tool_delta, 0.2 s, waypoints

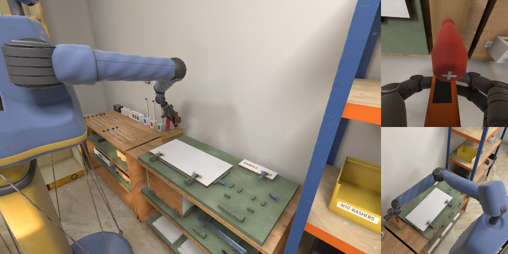R -129 599 1493, 39 83 40, -72 0 70, 36, tips 0 -29 158, 15 29 161, -15 31 161. Base. Camera 751, 0 40 91, 100 1 0

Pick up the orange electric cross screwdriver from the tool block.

R498500497500500500485t500523488i500480490m500477489 B500500500
